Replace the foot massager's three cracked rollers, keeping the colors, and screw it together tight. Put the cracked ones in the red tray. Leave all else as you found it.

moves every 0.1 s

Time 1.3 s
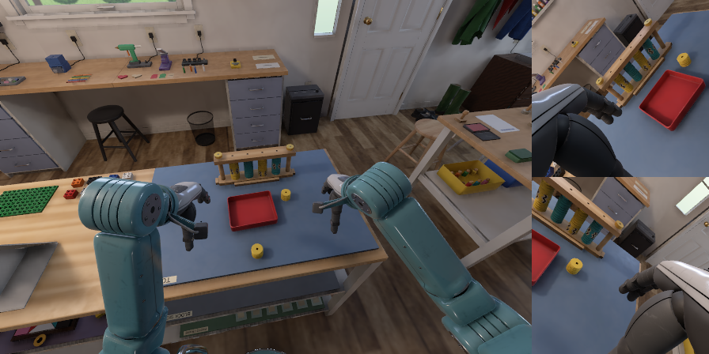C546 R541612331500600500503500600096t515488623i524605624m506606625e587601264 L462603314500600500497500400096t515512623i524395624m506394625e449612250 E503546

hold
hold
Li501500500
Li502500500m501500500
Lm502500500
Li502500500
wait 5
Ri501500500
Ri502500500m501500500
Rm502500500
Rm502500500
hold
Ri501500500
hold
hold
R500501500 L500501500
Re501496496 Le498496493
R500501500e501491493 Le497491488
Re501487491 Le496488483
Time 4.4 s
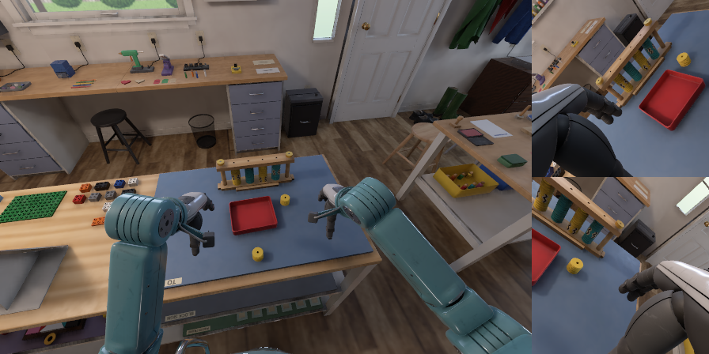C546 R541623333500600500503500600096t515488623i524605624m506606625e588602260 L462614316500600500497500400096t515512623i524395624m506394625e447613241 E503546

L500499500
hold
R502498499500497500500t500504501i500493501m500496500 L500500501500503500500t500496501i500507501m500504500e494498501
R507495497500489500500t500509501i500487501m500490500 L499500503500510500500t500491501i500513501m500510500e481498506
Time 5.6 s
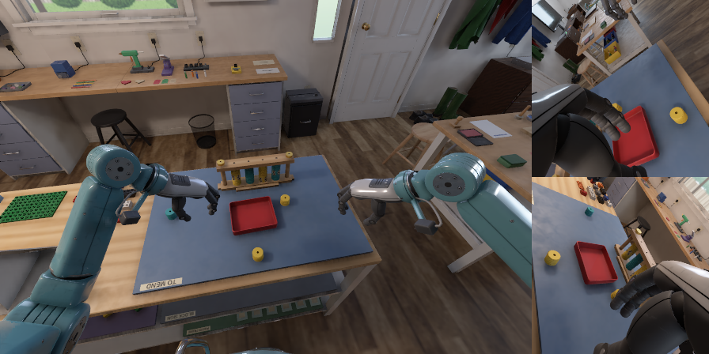C546 R556613327500600500421500561041t515518624i524575626m506575625e615584257 L458613327500600500409500459041t515481624i524425626m506425625e414603262 E503546

Rt500502500m500496500 L496499512500537499500t500498500m500503500e485475532
Ri500497500 L496499509500527500500i500503500e487478525
Rt501513498i499492499m500493498 L497499505500517500500t501488498i499508499m500507499e492484516
Rt500502500i500499500m501500500 L499500502500508500500t500499500i500501500m500501500e496492507
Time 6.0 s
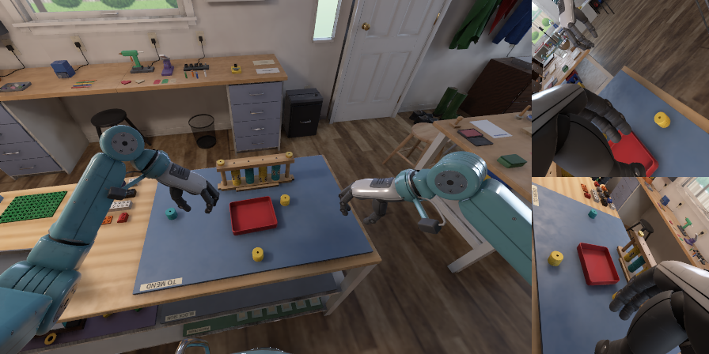C546 R556613327500600500420500560031t516524624i523569625m506570625e616584257 L456613330500600500400500494031t516476624i523431625m506429625e409594272 E503546

Ri500502500m500501500 Lt499500500i500498500
L501500500500500500500t499504501
Ri500502500 Li500498500
E495500
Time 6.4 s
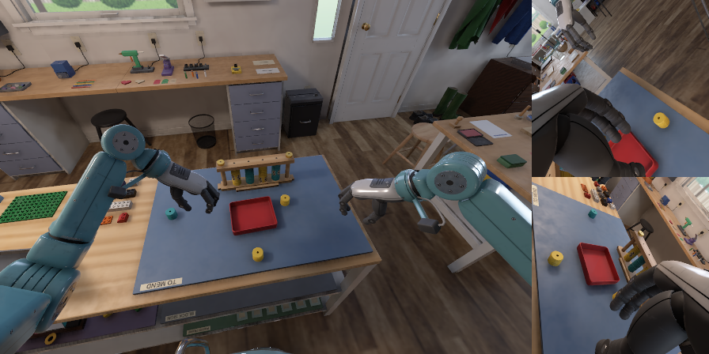C546 R556613327500600500420500560036t515521624i524573625m506573625e615584258 L456613330500600500400500495037t515479625i524427625m506428625e409593273 E503546

E477502
E447505
E413509
E385511
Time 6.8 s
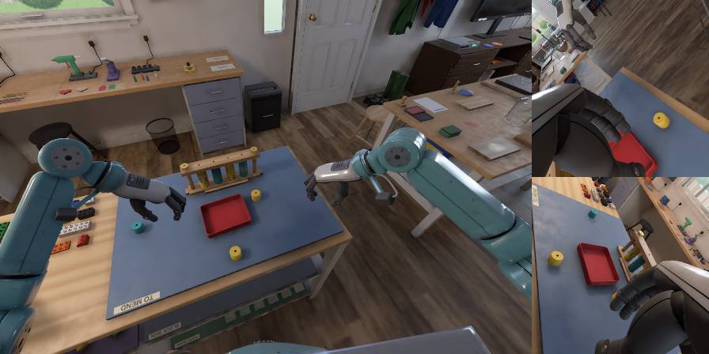C548 R530612337500600500408500538037t515521624i524573625m506573625e605583285 L433612316500600500405500470037t515479625i524427625m506427625e401593248 E489548

E367513
E363513
E373512
E396510
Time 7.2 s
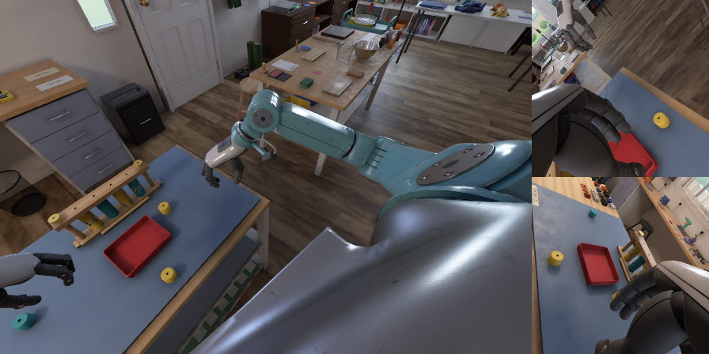C551 R473611338500600500401500488037t515521624i524573625m506573625e564582329 L399611271500600500432500427037t515479625i524427625m506427625e405592197 E459551

E429507
hold
hold
hold
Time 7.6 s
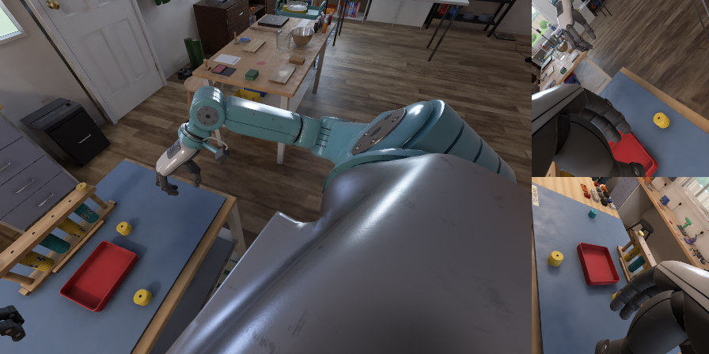C552 R448611328500600500407500464037t515521624i524573625m506573625e538582342 L392611245500600500452500412037t515479625i524427625m506427625e416591175 E445552

hold
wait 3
B500499501
B499496504
L500500500 B497492509
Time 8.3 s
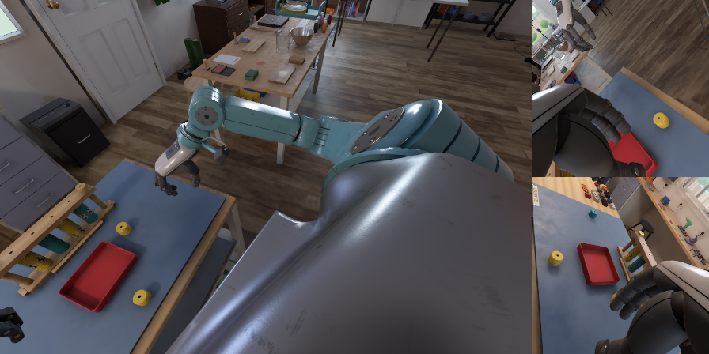C552 R448611328500600500407500464037t515521624i524573625m506573625e538582342 L392611245500600500452500412037t515479625i524427625m506427625e416591175 E445552

B495487513
B493483518
B492479522
B491475526
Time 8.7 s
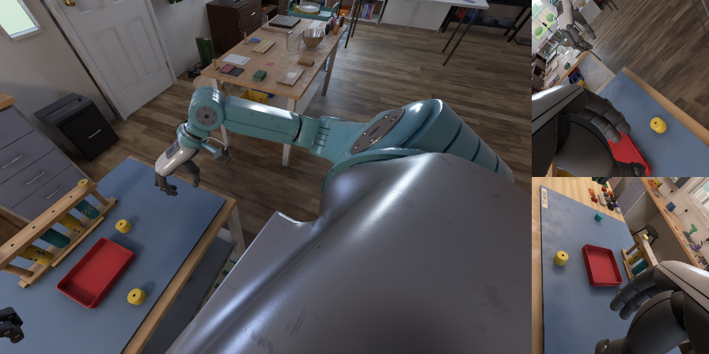C552 R448611328500600500407500464037t515521624i524573625m506573625e538582341 L392611245500600500452500412037t515479625i524427625m506427625e414591175 E445552

B490470531
B489466535
B488463539
B486460542
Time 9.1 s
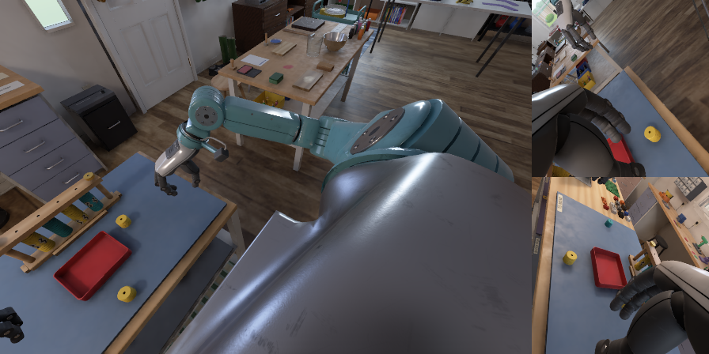C552 R448611328500600500407500464037t515521624i524573625m506573625e538582340 L392611245500600500452500412037t515479625i524427625m506427625e413591174 E445552

B485456546
B485452549
B484449553
B483446556
